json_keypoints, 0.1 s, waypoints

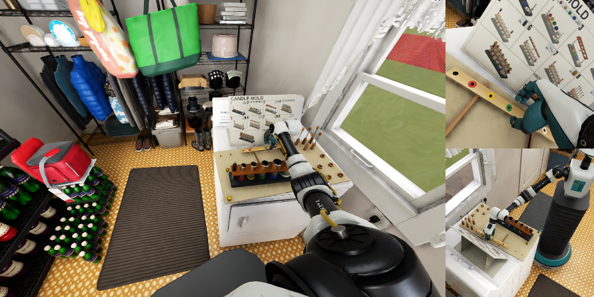R 555 -561 964, 0 0 -100, 97 -25 0, 35, tips 15 22 125, 24 72 126, 6 72 125, -10 40 66, -21 39 59. Base. Head -26 43. Camera 87 -14 1555, 65 -33 -69, -44 -90 2
{"arm": {"points": [555.3, -560.4, 1084.5, 528.7, -553.8, 964.5, 582.1, -567.4, 964.5], "thumb": [15.2, 22.0, 124.5], "index": [23.7, 71.9, 125.5], "middle": [5.8, 72.4, 125.1], "ring": [-9.9, 40.4, 65.8], "little": [-21.2, 39.0, 59.3]}, "base": [0.0, 0.0, 0.000], "head": [-0.451, 0.752]}

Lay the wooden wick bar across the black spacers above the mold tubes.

{"arm": {"points": [554.6, -560.4, 1065.6, 527.8, -553.8, 945.5, 581.5, -567.5, 945.6], "thumb": [14.4, 22.3, 124.4], "index": [23.7, 72.6, 125.5], "middle": [5.8, 72.9, 125.1], "ring": [-9.9, 40.4, 65.6], "little": [-20.9, 39.0, 59.4]}, "base": [0.2, -0.1, 0.000], "head": [-0.450, 0.749]}
